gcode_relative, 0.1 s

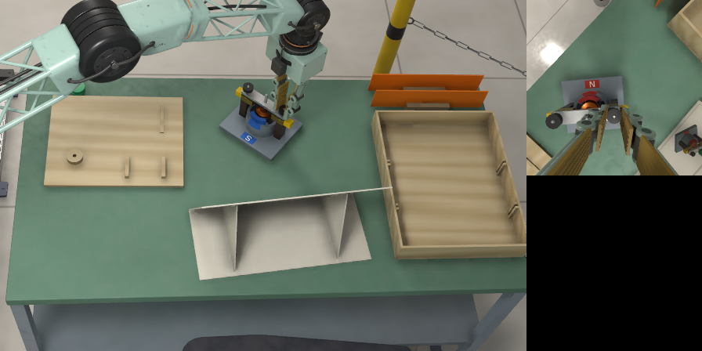R 1109 -56 141, 0 0 -100, 16 -99 0, 25. Base. Camera 249 -1007 1740, 37 42 -83, 84 -53 10

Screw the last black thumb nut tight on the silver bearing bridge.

G91 G1 X0.0 Y0.0 Z0.0 A0.0 B0.0 C0.0 S39.4
